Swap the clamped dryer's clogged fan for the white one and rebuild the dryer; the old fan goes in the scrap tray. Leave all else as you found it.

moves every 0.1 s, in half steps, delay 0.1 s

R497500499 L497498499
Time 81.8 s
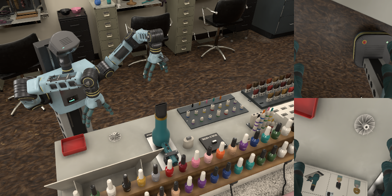C538 R433685458500600500576500565112t519434631i519566631m481566631r481434631e358644462 L505672531500600500424500435111t519566631i519434631m481434631r481566631e473646594

R497496499 L497496499
R497488499e502492499 L497488499e501490497
R497478502e502480499 L497478502e502478499
R497466502e502466499 L497466502e502466499
R497456502e502456499 L497454502e502456499
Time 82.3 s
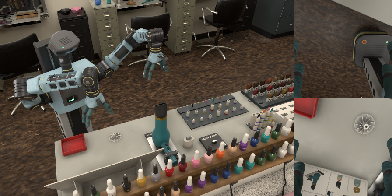C538 R433684458500600500576500565112t519434631i519566631m481566631r481434631e358643462 L505670531500600500424500435111t519566631i519434631m481434631r481566631e473645594

R497444499e503448501 L497444499e499446496
R497434499e504444502 L497434499e497440492
R497434499e504444502 L497434499e497440492
R496436501e504446502 L496434501e498442494
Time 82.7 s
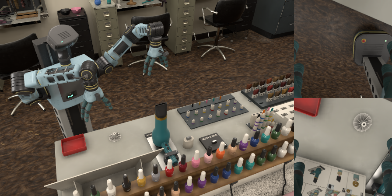C538 R433674458500600500576500565112t519434631i519566631m481566631r481434631e358632462 L505660531500600500424500435111t519566631i519434631m481434631r481566631e473634594

R496442501e503448501 L496440501e499446496
R497446499e503448501 L497446499e501448497
R497446499e503448501 L497446499e501448497
R497448499e502448499 L497448499e502448499
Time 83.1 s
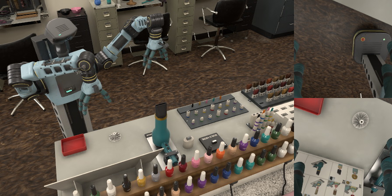C538 R433665459500600500576500565112t519434631i519566631m481566631r481434631e358626462 L505651531500600500424500435111t519566631i519434631m481434631r481566631e473627593

R497446502e502448499 L496446501e501446497
R497446502e502448499 L496444501e501446497
R496446501e502448499 L497444502e501446497
R497446499e503448501 L498444501e501446497
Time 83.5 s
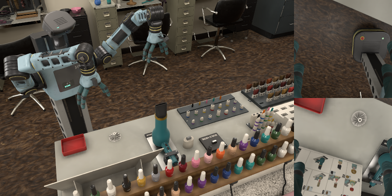C538 R433655459500600500576500565112t519434631i519566631m481566631r481434631e358614462 L505641531500600500424500435111t519566631i519434631m481434631r481566631e473615594

R497446499e503448501 L498444501e501446497
R497448499e502448499 L497448499e501446497
R496444501e502448499 L496444501e501446497
R496446501e502448499 L496446501e501446497
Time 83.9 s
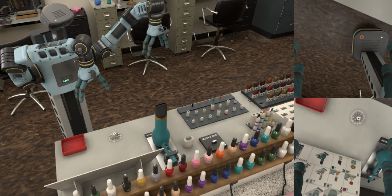C538 R433646458500600500576500565112t519434631i519566631m481566631r481434631e358605462 L506632531500600500424500435111t519566631i519434631m481434631r481566631e473606594

R496444501e503448501 L496444501e501446497
R497446499e503448501 L496446501e501448497
R497448499e503448501 L497446499e501448497
R498448501e502448499 L497446499e501448497
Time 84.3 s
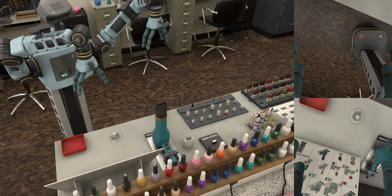C538 R433638458500600500576500565112t519434631i519566631m481566631r481434631e358598462 L505624531500600500424500435111t519566631i519434631m481434631r481566631e473600594

R497448502e502448499 L497448499e502446499
R496452501e501448497 L496452501e503448501
R496462501e499454496 L496462501e504454502
R496474501e501468497 L496474501e503468501
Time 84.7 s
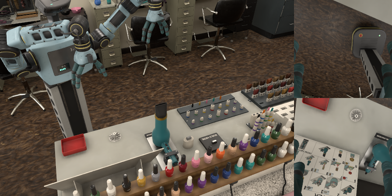C538 R433629459500600500576500565112t519434631i519566631m481566631r481434631e358589462 L505616531500600500424500435111t519566631i519434631m481434631r481566631e473591594

hold
R497494499
hold
hold
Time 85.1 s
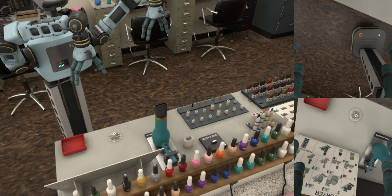C538 R433626459500600500576500565112t519434631i519566631m481566631r481434631e358585462 L505613531500600500424500435111t519566631i519434631m481434631r481566631e473587594

hold
hold
R498500501497502499500
R504506499491504497500
R512512499483506492500
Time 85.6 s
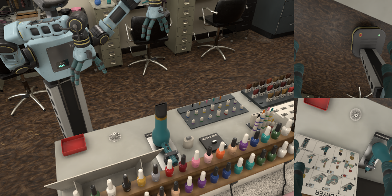C538 R433626458500600499576501565112t519434631i519566631m481566631r481434631e358585462 L505613531500600500424500435111t519566631i519434631m481434631r481566631e473587594

R519520499472510487500e498480523
R527528496462512483500e498472533
R532532493454512478500e496466541 L497496502
R538536489448508470500e495464547
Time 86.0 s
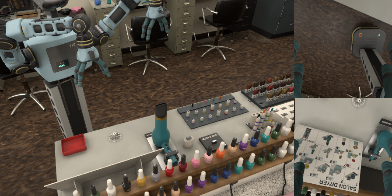C538 R438631457508597479581507559112t519434631i519566631m481566631r481434631e357581467 L505613531500600500424500435111t519566631i519434631m481434631r481566631e473587594

R546536486445498462500e494464552
R558532490442482457500e496466555
R570530503443462454500e499468559
R575532529446438457500e501472559
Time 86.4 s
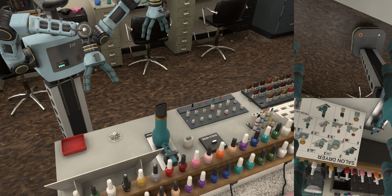C538 R447636455526584453580508559112t519434631i519566631m481566631r481434631e357576473 L506612531500600500424500435111t519566631i519434631m481434631r481566631e473587594

R571544566457418461500e503474561
R559556602476406468500e501480552
R547560634507404471500e501488531
R538546653548414470500e500502493
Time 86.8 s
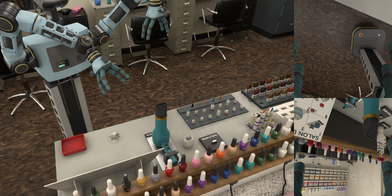C538 R462644469569562462543508590112t519434631i519566631m481566631r481434631e357571485 L506612532500600500424500435111t519566631i519434631m481434631r481566631e473587594

R529520650586432473500e496516452
R512496632609448489500
R488486607612460511500e491540412
R463486585603464531500e493546411
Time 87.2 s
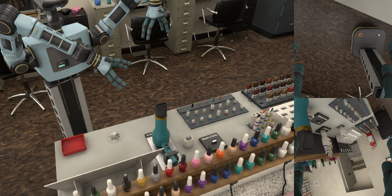C538 R466646491579559514512463592112t519434631i519566631m481566631r481434631e357573480 L506612531500600500424500435111t519566631i519434631m481434631r481566631e473587594

R442492571584468549500e494550417
R423500557561468562500e497552425
R411508536537472572500e500552435
R406516508510476575500e501550441
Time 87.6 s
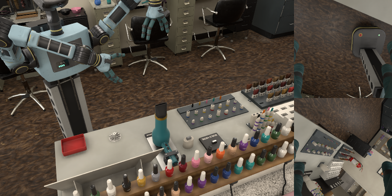C538 R454645505551563558516427566112t519434631i519566631m481566631r481434631e355582464 L505612531500600500424500435111t519566631i519434631m481434631r481566631e473587594

R407524476487484574500e504550449
R413526443470494566500e503548454
R426524415458508560500e502546460
R440518393450520551500e500542464
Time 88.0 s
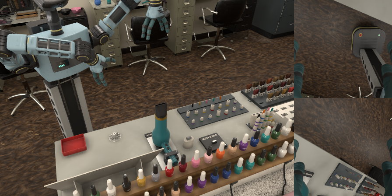C538 R439650498519584551538446575112t519434631i519566631m481566631r481434631e354590456 L506612531500600500424500435111t519566631i519434631m481434631r481566631e473587594

R452510383447530543500e501538470
R461504379447538536500e500534476
R469496383450542526500e500530478
R475492396456540520500e500526483
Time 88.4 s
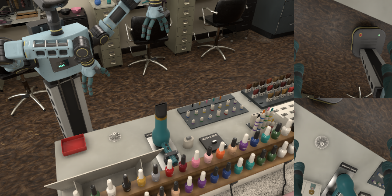C538 R432652481506596526559476577112t519434631i519566631m481566631r481434631e354594452 L505612531500600500424500435111t519566631i519434631m481434631r481566631e473587594

R480488410461536514500e500522486
R483488429470530509500e500518490
R488490450477524506500e500512493
R493494471
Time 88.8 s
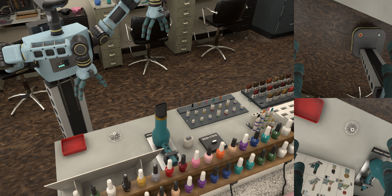C538 R429650466501600504574497567112t519434631i519566631m481566631r481434631e353598449 L505612531500600500424500435111t519566631i519434631m481434631r481566631e473587594

hold
R495500496
hold
hold
hold
